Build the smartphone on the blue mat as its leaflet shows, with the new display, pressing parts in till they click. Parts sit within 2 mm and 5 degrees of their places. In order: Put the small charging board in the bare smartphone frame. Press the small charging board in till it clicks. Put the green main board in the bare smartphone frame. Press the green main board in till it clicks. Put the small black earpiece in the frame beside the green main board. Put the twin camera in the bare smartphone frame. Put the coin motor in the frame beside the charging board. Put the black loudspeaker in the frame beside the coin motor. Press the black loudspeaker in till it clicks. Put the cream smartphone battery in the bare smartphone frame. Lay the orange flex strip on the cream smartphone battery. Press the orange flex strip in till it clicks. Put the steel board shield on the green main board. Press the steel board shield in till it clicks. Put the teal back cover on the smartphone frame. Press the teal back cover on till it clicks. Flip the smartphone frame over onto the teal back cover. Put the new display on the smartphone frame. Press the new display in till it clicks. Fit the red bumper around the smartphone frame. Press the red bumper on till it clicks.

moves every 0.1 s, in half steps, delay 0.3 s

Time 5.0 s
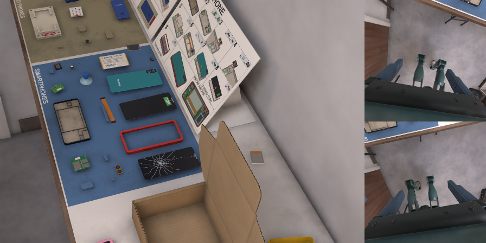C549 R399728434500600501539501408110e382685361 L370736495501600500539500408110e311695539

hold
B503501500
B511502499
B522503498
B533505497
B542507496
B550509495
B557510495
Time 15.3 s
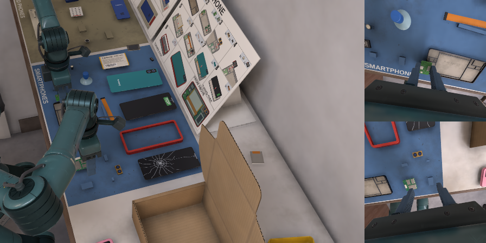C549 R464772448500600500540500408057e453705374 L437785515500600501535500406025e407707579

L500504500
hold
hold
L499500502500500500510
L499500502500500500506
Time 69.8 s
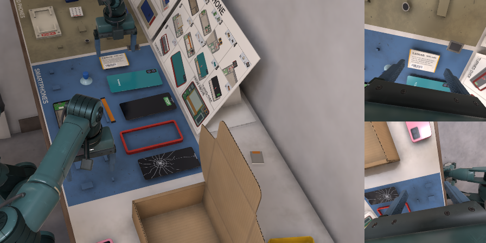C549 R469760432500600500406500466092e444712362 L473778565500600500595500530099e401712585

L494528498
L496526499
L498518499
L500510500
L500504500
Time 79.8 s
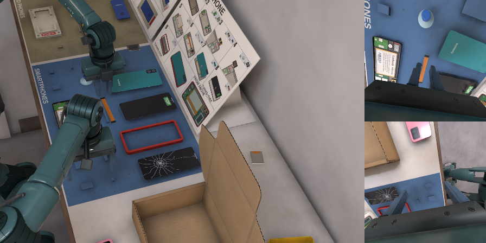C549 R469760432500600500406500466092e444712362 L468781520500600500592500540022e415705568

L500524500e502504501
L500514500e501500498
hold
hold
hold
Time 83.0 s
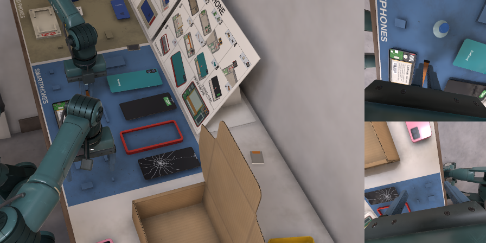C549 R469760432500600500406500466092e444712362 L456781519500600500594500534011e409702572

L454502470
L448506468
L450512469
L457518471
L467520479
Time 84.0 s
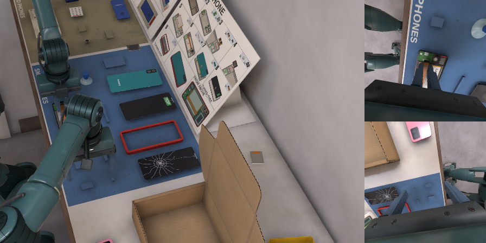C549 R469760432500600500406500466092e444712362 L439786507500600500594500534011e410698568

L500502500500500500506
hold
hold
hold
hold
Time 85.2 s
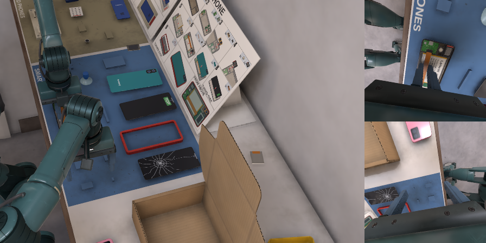C549 R469760432500600500406500466092e444712362 L441786500500600500594500534006e414698563

L500504500
L500508500
L500510500
L500512500
L500516500
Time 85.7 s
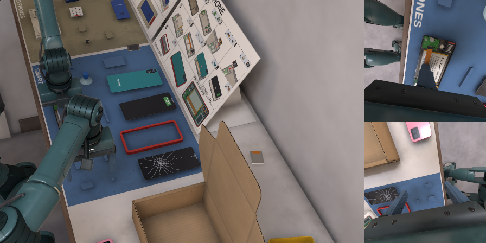C549 R469760432500600500406500466092e444712362 L441787499500600500594500534000e415697561

L500518500
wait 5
L500504500
L500492500
L500478500
L501466503500496500540
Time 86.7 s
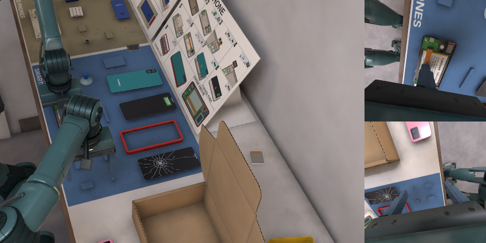C549 R469760432500600500406500466092e444712362 L441787499500600500594500534000e415698561

L512456524500488500540
L527450548500480500540
L542464575500468500537
L552484596500458500500
L557496606500450500500e468508539
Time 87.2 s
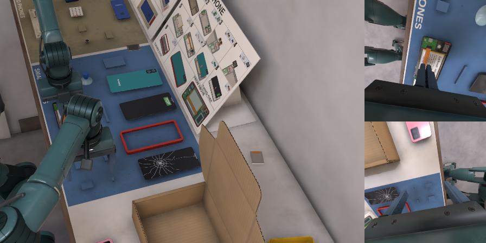C549 R469760432500600500406500466092e444712362 L442781501500600500593500538007e412696563

L558500609502446501500
L558500607503444499500
L558502607502444501500
L558500607500444500500e495530526
L558500607501444498500e499536525
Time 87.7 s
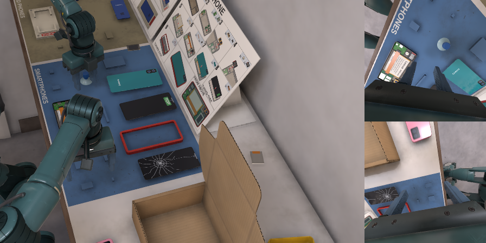C549 R469760432500600500406500466092e444712362 L457775530500600499567500575044e402698577

L558502607503444499500
L558500607503444499500e518536509
L557500604502446501500e524540505
L556502602500450500500e531534492
L549504586503460499500
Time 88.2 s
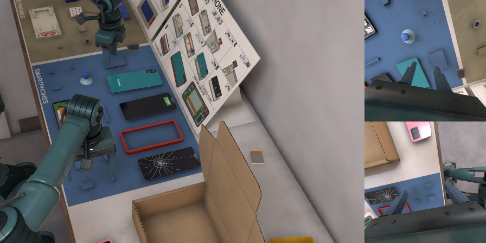C549 R469760432500600500406500466092e444712362 L471775556500600499524501597044e402705581

L539506568503470499500
L525510541501480498500
L512516519501488498500
L507512505503494499500
hold
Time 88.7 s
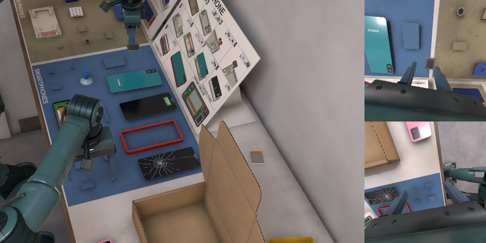C549 R469760432500600500406500466092e444712362 L484776581500600500482500598044e410714579

L501500498500500500500
hold
hold
hold
hold
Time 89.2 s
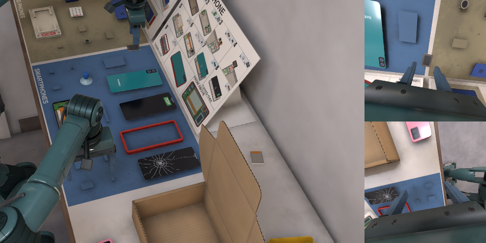C549 R469760432500600500406500466092e444712362 L486778584500600500476500597044e411716579

L499506502
L499516504
L497530503500498500500
L497538503
L497540503e498526512
L497536503e498526512
L499524502
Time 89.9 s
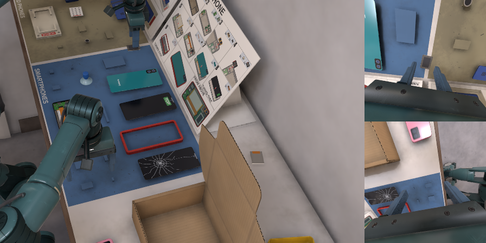C549 R469760432500600500406500466092e444712362 L485784585500600500475500597044e411718580

L500514500
hold
hold
hold
hold
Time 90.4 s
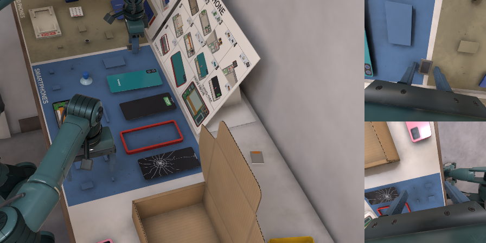C549 R469760432500600500406500466092e444712362 L485789585500600500475500597044e411722581

hold
L500502500
L500502500500498500481
L500500500
hold
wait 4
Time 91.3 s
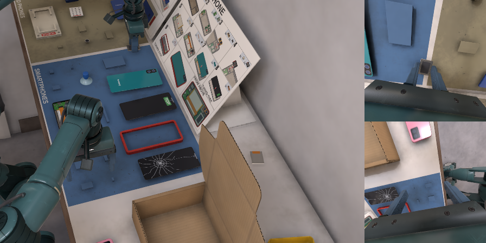C549 R469760432500600500406500466092e444712362 L485789585500600500475500597029e411722581

hold
L500488500
L499470497
L493446485
L483432464
L468444431499500502500
L456468400499498502500
L450488388
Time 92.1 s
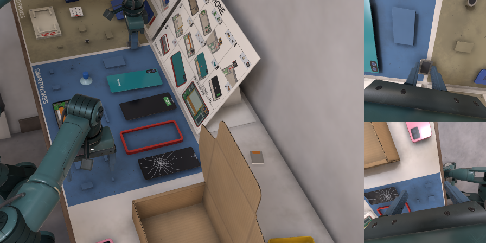C549 R469760432500600500406500466092e444712362 L484781583501600500475500597029e409716582

L450496383499496502500
L448500382e494468487
L448502382497496501500e501468481
L448502382
L448500382499496502500
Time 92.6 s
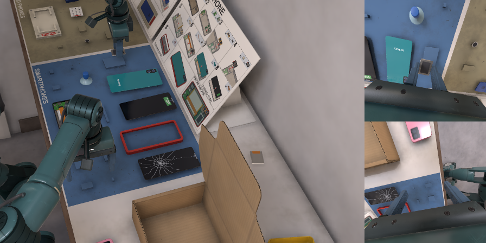C549 R469760432500600500406500466092e444712362 L473775558500600501473499596029e403709582

L448500382499496502500
L450500383500496500500
L449500385
L449500385497496501500e527470438
L451500386497496501500
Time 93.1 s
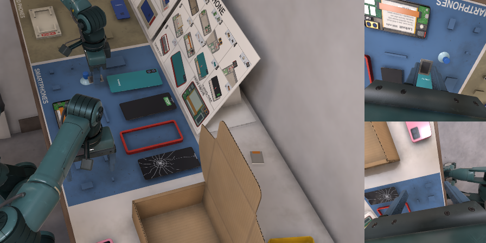C549 R469760432500600500406500466092e444712362 L458775523500600501469499595029e407699572

L453504391
L459514408500498500500
L468524431
L484528462
L494524487
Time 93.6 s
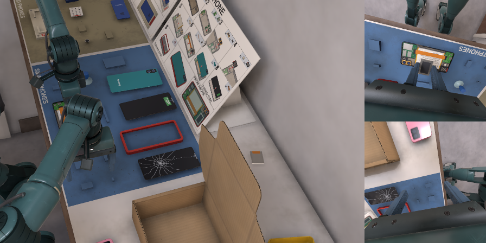C549 R469760432500600500406500466092e444711362 L446775495500600500467500594029e414693557

L498514499
hold
L502502501
L502500501
hold
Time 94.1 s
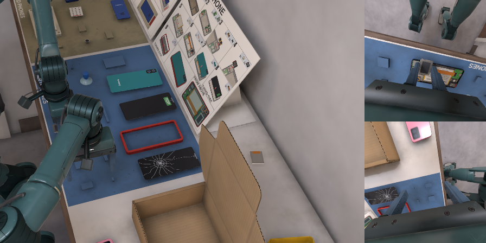C549 R469760432500600500406500466092e444712362 L441781485500600500466500594029e418693549

hold
hold
L510504495
L518508492
L524516488
L527520484
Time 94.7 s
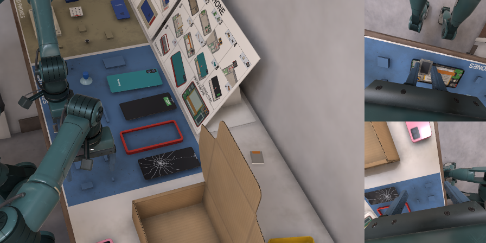C549 R469760432500600500406500466092e444712362 L442781485500600500466500594029e418693549

L521520489
L513518494
L505514498
L501508498
L500502500
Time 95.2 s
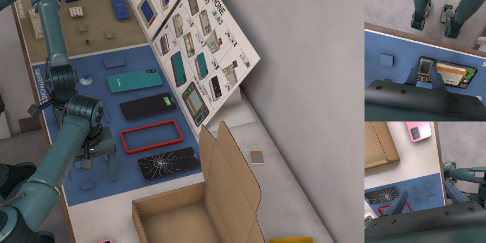C549 R469760432500600500406500466092e444712362 L448786482500600500466500594029e422698544

L499500502500500500510
L499500502500500500506
L500500500
hold
hold
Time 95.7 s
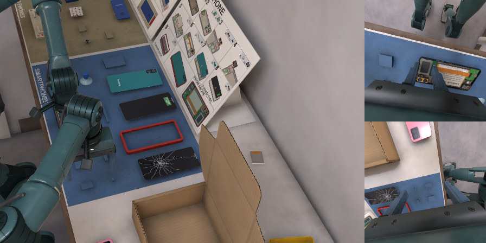C549 R469760432500600500406500466092e444712362 L448787482500600500466500594035e423698544

hold
L500498500
L500496500500500500472
L500496500
hold
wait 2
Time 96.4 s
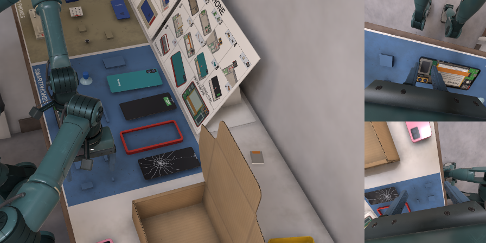C549 R469760432500600500406500466092e444712362 L448786482500600500466500594022e423698544

hold
hold
L500504500
L500508500
L500510500
L500512500
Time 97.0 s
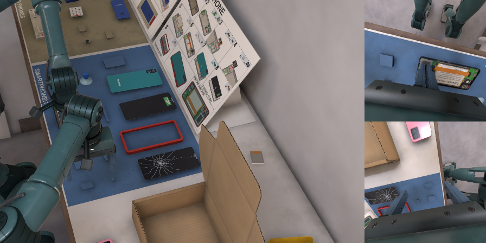C549 R469760432500600500406500466092e444712362 L448787482500600500466500594004e423698544

L500516500
L500518500
hold
hold
hold
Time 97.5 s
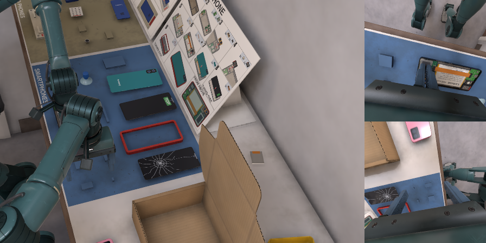C549 R469760432500600500406500466092e444711362 L448787482500600500466500594004e423698544

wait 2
L500504500
L500490500
L500478500
L501468503498500499540
L513458518498500499540
L527452538500502500540
L543464563500502500540
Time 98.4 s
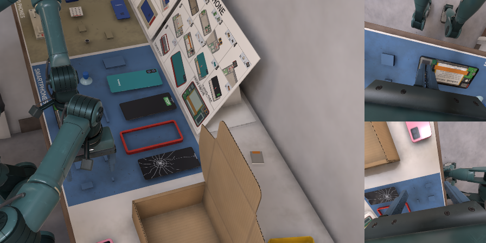C549 R469760432500600500406500466092e444712362 L448784482500600500466500594004e422698544

L557482583500502500540
L564494592500502500540
L564498592500504500540
L564500592500504500540
L564502592500502500532e496520528
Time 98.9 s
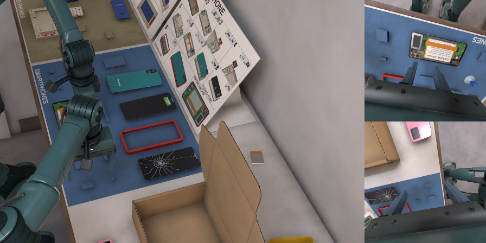C549 R469760432500600500406500466092e444712362 L459776498500600500468501595044e418697555

L562502591503502499500e498520523
L562500591503504499500e501524520
L563500589
L562500587500502500500
L553502575501502498500
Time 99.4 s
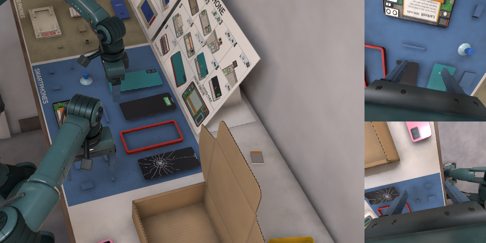C549 R469760432500600500406500466092e444711362 L478775525500600500471500596090e417705566

L542506560501502498500
L525512535
L512516515
L505510504
hold
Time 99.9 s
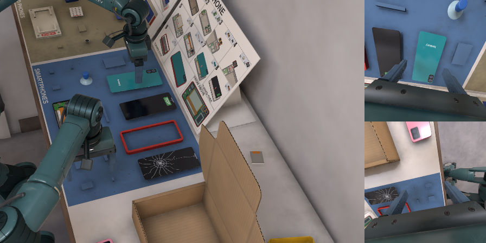C549 R469760432500600500406500466092e444711362 L490776543500600500472500596090e419711567

hold
hold
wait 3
L498506499
L494512498
L492524497500498500500
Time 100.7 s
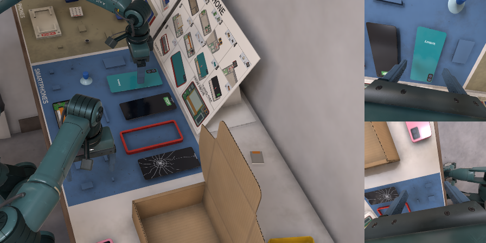C549 R469760432500600500406500466092e444711362 L491778544500600500472500596090e420713567

L492532497
L494532500500498500500
L496528500
L498520499
L500512500
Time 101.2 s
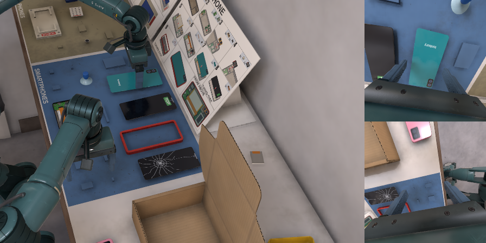C549 R469760432500600500406500466092e444711362 L489784544500600500471500596090e420715568

hold
L500502500
L500500500500500500481
hold
hold
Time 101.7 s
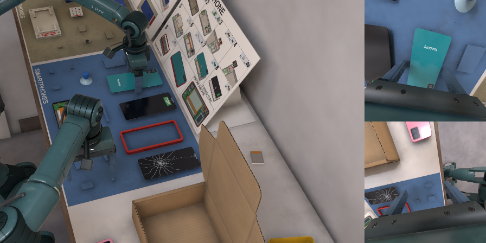C549 R469760432500600500406500466092e444711362 L489788544500600500471500596090e420717569

hold
hold
hold
L500500500500500500496
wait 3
L500492500
L500482500
L500466496
L495454490500502500500
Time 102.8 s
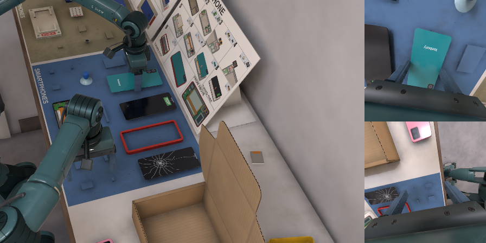C549 R469760432500600500406500466092e444711362 L489788544500600500471500596075e420717569

L484454473500510500500
L474460454500524500500
L468474443500544500500e492474493
L465488438499560502500
L464496437499570502500
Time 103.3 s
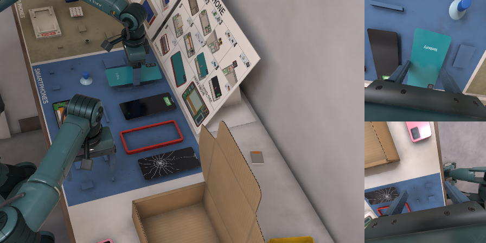C549 R469760432500600500406500466092e444711362 L487778541501600500474500597075e418712569

L464500437500576500500
L464500437498578499500
L464502436499576502500
L464504437499576502500
L467508441500576500500e510502485
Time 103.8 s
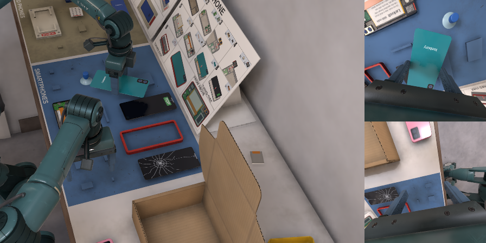C549 R469760432500600500406500466092e444712362 L477775523501600500537499593075e418708567

L474518454498568499500e510506489
L483526470498556499500
L490526486498540499500
L498518495500524500500
L500508500500510500500
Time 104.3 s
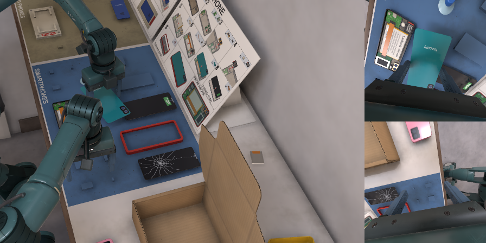C549 R469760432500600500406500466092e444711362 L469778508500600500588500548075e421710564

hold
L500500500500500500500
hold
hold
hold
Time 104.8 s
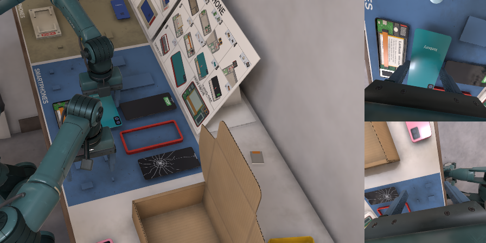C549 R469760432500600500406500466092e444711362 L468781507501600500594500534075e422712564

hold
L491500497
L477500494
L458500487
L441502480
L434506478
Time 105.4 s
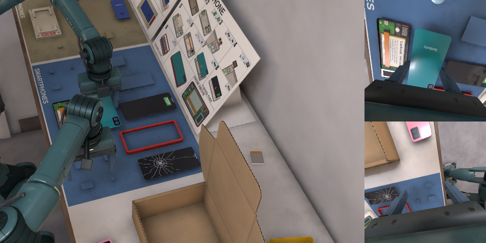C549 R469760432500600500406500466092e444712362 L466781506501600500594500534075e421712564

L436510478499498502500
L445516482
L456520486e500494496
L473520492
L487516495
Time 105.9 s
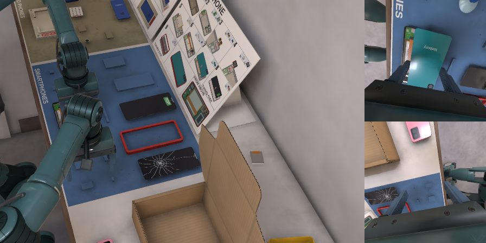C549 R469760432500600500406500466092e444712362 L450783500501600500594500535075e419709566

L494510498
L498506499
hold
L500502500500500500510
L500500500
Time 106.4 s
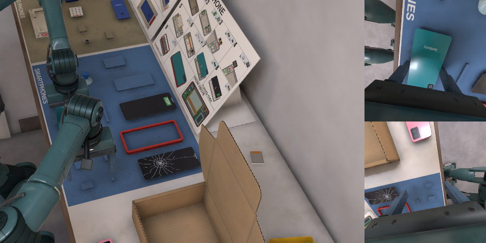C549 R469760432500600500406500466092e444711362 L446787499500600500594500535075e419709566

hold
hold
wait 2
L493500519
L485500539
L479500556
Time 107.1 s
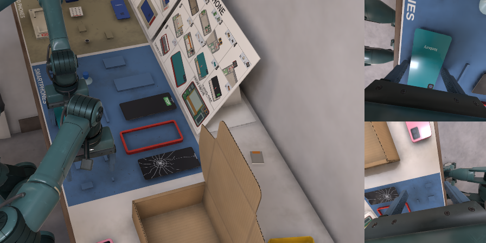C549 R469760432500600500406500466092e444711362 L445787499500600500594500534085e419710566

L478502560
L483504545
L490506528
hold
L499502504
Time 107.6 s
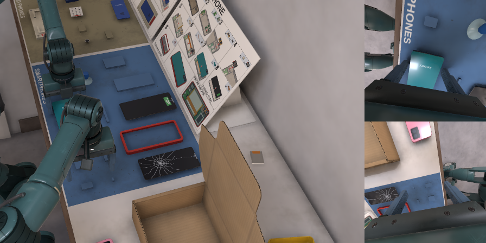C549 R469760432500600500406500466092e444711362 L441788512500600499594500534085e411711577

hold
L500500500500500500488
hold
hold
hold
hold
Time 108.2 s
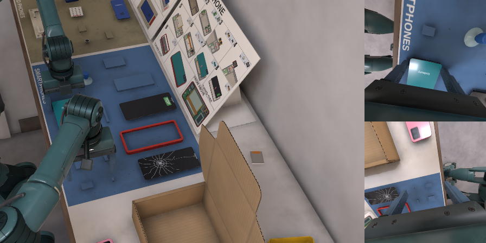C549 R469760432500600500406500466092e444711362 L440788513500600500594500535076e409711578

hold
L500500500500500500510
hold
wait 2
L500496500
L500488500
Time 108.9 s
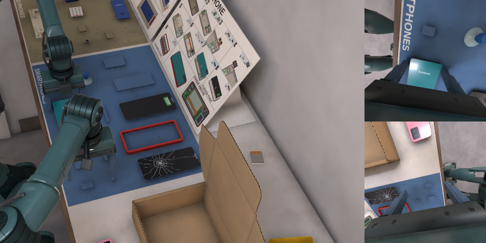C549 R469760432500600500406500466092e444711362 L440788513500600500594500535086e409711578

L503484491
L509490476
L516496457502500501460
L522498442e541492447
L521500444e536492449
L515502459
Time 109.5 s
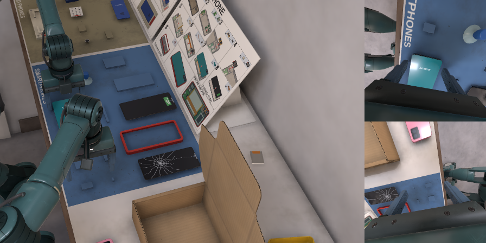C549 R469760432500600500406500466092e444711362 L442786510500600500594500535086e413710574

L508504477
L503508492
L501510498
L498516499
L498520499
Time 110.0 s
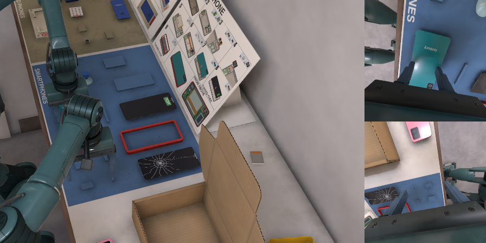C549 R469760432500600500406500466092e444712362 L445786499500600501594500534045e419709565

L498526499
L498528499
hold
hold
hold
